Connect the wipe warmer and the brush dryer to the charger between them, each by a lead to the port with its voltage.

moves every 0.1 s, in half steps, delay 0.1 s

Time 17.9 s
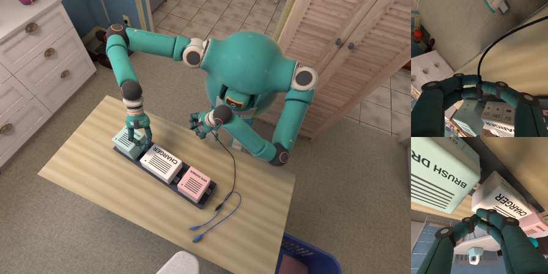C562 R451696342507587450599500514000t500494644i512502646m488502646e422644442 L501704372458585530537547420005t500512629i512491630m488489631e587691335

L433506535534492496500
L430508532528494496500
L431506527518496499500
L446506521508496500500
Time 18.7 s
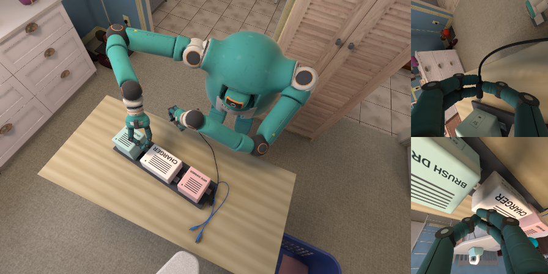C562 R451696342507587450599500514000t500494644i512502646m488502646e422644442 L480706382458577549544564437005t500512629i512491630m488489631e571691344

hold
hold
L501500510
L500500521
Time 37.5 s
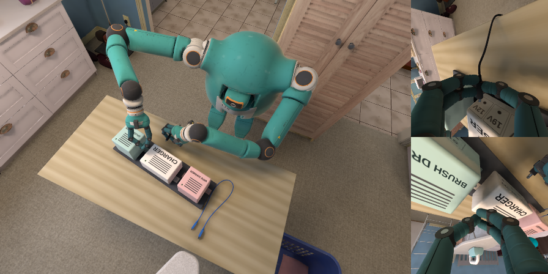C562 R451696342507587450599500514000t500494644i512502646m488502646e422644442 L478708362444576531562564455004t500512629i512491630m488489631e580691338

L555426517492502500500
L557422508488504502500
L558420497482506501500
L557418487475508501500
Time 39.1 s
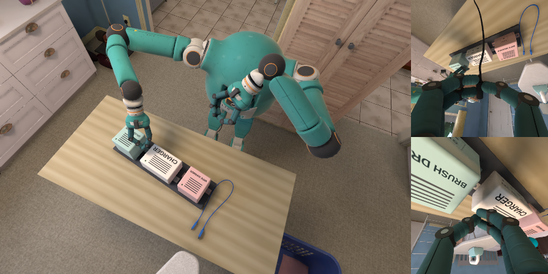C562 R451695342507587450599500514000t500494644i512502646m488502646e422644442 L525639345443579476542502409004t500512630i512491630m488489631e611630322

L553424467464510492500e565430522
L553422467464510492500e558440524
L551422470464510492500e562442531
L551424468464508492500e554450532
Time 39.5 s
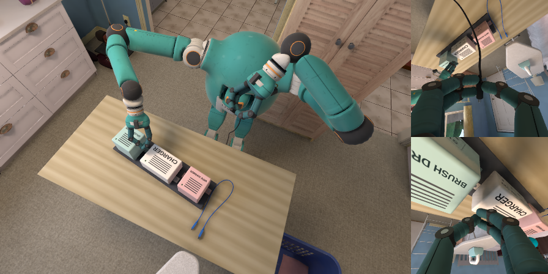C562 R451696342507587450599500514000t500494644i512502646m488502646e422644442 L537622338444573460534475409004t500512630i512491630m488489631e625616328

L550422464464508490500e541466525
L546426459465508490500e540468528
L535430450469506488500e542468529
L525438444472504490500
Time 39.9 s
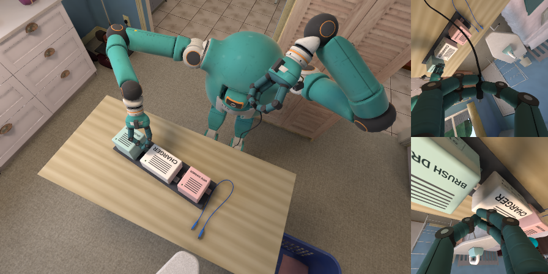C562 R451695342507587450599500514000t500494644i512502646m488502646e422644442 L547606330446564445526450417004t500511629i512491631m488489631e634609334

L514454437478502490500
L503464434483500493500
L493474435488498495500
L488482439491498497500
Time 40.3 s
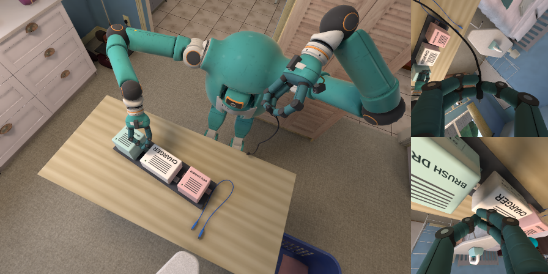C562 R451696342507587450599500514000t500494644i512502646m488502646e422644442 L550596316450559436521437425004t500511629i512491631m488489631e634608334

L484488440494498495500
L483492443497498497500
L481494445497498497500
L481494445495498497500
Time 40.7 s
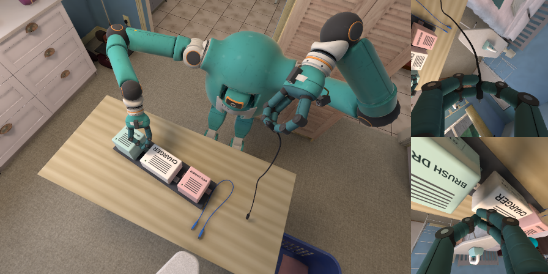C562 R451696342507587450599500514000t500494644i512502646m488502646e422644442 L546593303452558434520434428004t500511629i512491631m488489631e629608333

L480492448
L482494447498498499500
L485494457497498497500
L490496467
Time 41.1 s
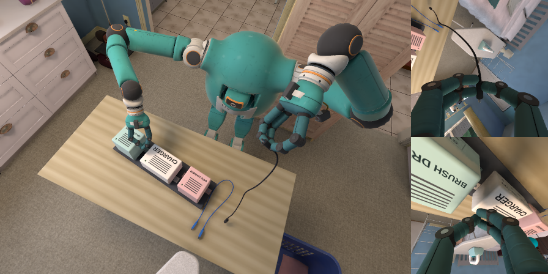C562 R451696342507587450599500514000t500494644i512502646m488502646e422644442 L542592291454558432520432429004t500511629i512491631m488489631e624608332

L495498483
hold
hold
hold
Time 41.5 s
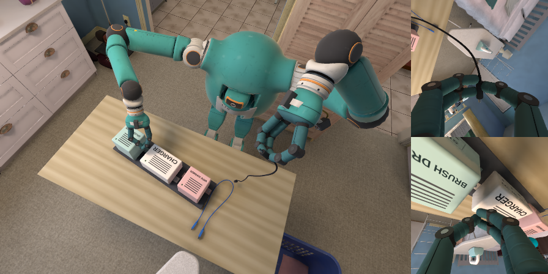C562 R451696342507587450599500514000t500494644i512502646m488502646e422644442 L541591288455557432520432430004t500511629i512491631m488489631e623608332

hold
Li500507496
hold
hold
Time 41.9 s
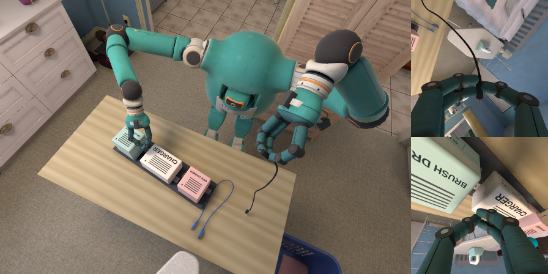C562 R451696342507587450599500514000t500494644i512502646m488502646e422644442 L541591288455557432520432430004t500511629i512491631m488489631e623608332

hold
hold
hold
hold
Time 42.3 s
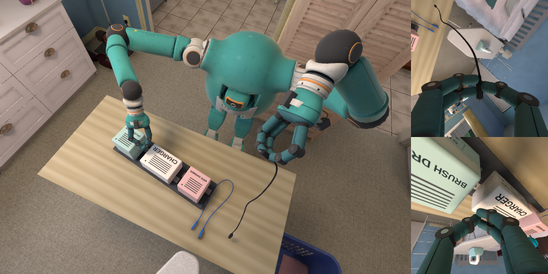C562 R451696342507587450599500514000t500494644i512502646m488502646e422644442 L541591288455557432520432430004t500511629i512491631m488489631e623608332

hold
hold
hold
hold
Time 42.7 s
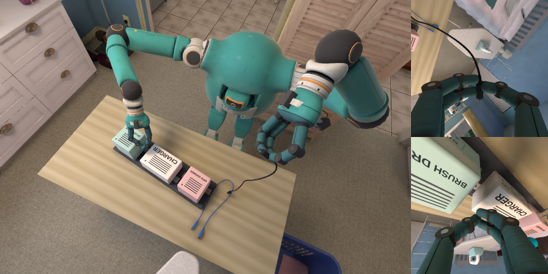C562 R451696342507587450599500514000t500494644i512502646m488502646e422644442 L541591288455557432520432430004t500511629i512491631m488489631e623608332

hold
hold
hold
hold
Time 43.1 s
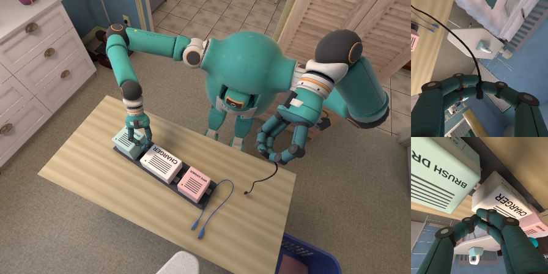C562 R451696342507587450599500514000t500494644i512502646m488502646e422644442 L541591288455557432520432430004t500511629i512491631m488489631e623608332

hold
hold
hold
hold
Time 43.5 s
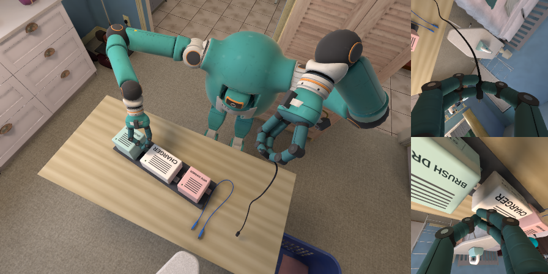C562 R451696342507587450599500514000t500494644i512502646m488502646e422644442 L541591288455557432520432430004t500511629i512491631m488489631e623608332

hold
L502506499
L508516500
L512522498
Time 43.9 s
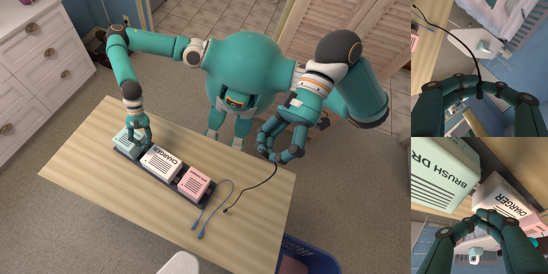C562 R451696342507587450599500514000t500494644i512502646m488502646e422644442 L542592288455557432520432430004t500511629i512491631m488489631e624609331

L513526496
L513528496
L513528496
L511528497
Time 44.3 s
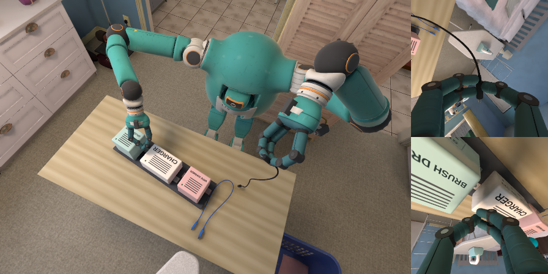C562 R451696342507587450599500514000t500494644i512502646m488502646e422644442 L545598287455557431520431430004t500511629i512491631m488489631e629613330

L513528496
L514528498
L514528498
L511524497
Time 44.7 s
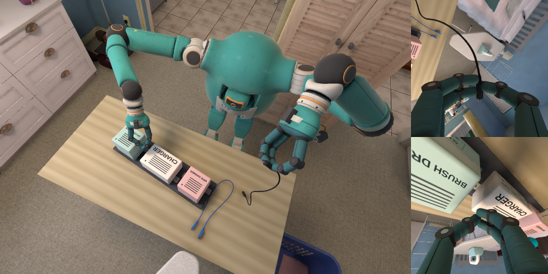C562 R451696342507587450599500514000t500494644i512502646m488502646e422644442 L547604287455557431520431430004t500511629i512491631m488489631e633617329

L508518498
L504510499
hold
hold
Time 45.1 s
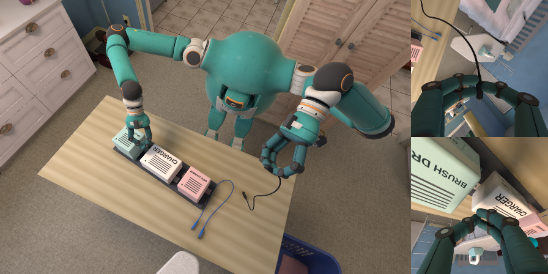C562 R451696342507587450599500514000t500494644i512502646m488502646e422644442 L549607286455557431520431430004t500511629i512491631m488489631e635618329

hold
hold
hold
hold
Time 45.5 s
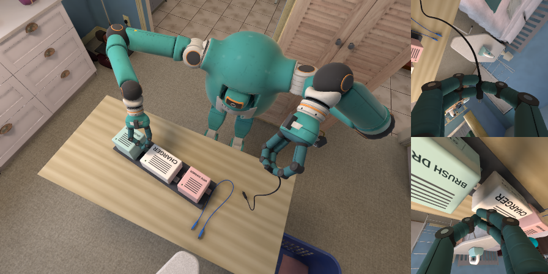C562 R451696342507587450599500514000t500494644i512502646m488502646e422644442 L549607286455557431520432430004t500511629i512491631m488489631e635618329

hold
L511502509
L524504518501498496500
L540506530500496492500
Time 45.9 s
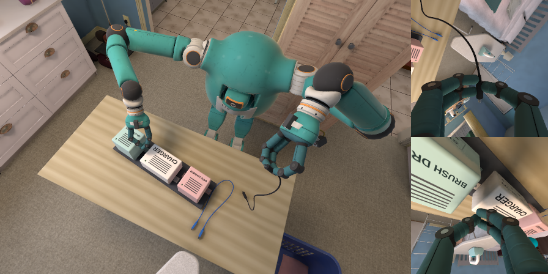C562 R451696342507587450599500514000t500494644i512502646m488502646e422644442 L550608287455557431520431430004t500511629i512491631m488489631e637618330

L553508543500496492500
L563510548501496489500e549494523
L564512547500494487500e548490527
L561512548501494489500
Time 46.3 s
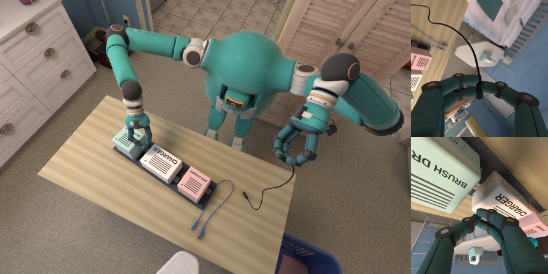C562 R451695342507587450599500514000t500494644i512502646m488502646e422644442 L563610296462560430517430431004t500511629i512491631m488489631e647617334

L557516552503496489500
L552524553505496490500
L540538555508496491500
L518550551511498497500t500493496i500508495m500507497
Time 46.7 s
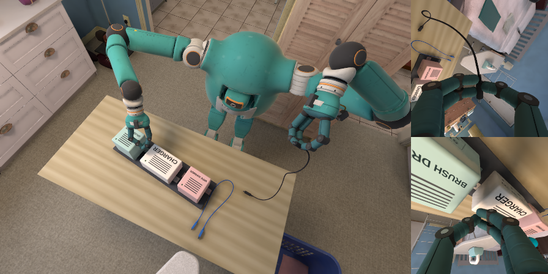C562 R451695342507587450599500514000t500494644i512502646m488502646e422644442 L574615308469564430514430430004t500511629i512491631m488489631e656617339

L494560544515498500500
L475564535515498502500
L463564528516500506500
L457562523517502507500e480510483
